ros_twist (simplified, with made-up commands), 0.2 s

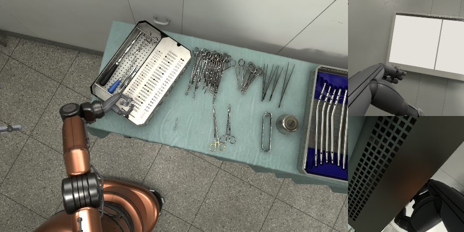R 606 -79 88, -12 -94 -31, 99 -11 -5, 0, tips 15 30 91, 16 43 92, 6 37 54, -8 35 48. L 499 135 467, 64 -69 -35, -77 -52 -37, 81, tips 13 10 103, 18 -89 104, 3 -89 105, -11 -90 102. Camera 500 -255 1072, 11 3 -99, 22 -98 0

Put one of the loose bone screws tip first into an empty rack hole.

right_twist: {linear: {x: 0.000, y: 0.000, z: 0.000}, angular: {x: 0.00, y: 0.00, z: 0.00}}
right_gripper: {position: 0.005}
right_thumb: {thumb_x: 0.000, thumb_y: -0.005, thumb_z: 0.001}
right_index: {index_x: -0.001, index_y: 0.034, index_z: -0.004}
right_middle: {middle_x: 0.000, middle_y: -0.007, middle_z: 0.016}
right_ring: {ring_x: 0.000, ring_y: -0.005, ring_z: 0.015}
left_twist: {linear: {x: 0.000, y: 0.000, z: 0.000}, angular: {x: 0.00, y: 0.00, z: 0.00}}
left_gripper: {position: 0.081}
left_thumb: {thumb_x: 0.000, thumb_y: 0.000, thumb_z: 0.000}
left_index: {index_x: 0.000, index_y: 0.000, index_z: 0.000}
left_middle: {middle_x: 0.000, middle_y: 0.000, middle_z: 0.000}
left_ring: {ring_x: 0.000, ring_y: 0.000, ring_z: 0.000}
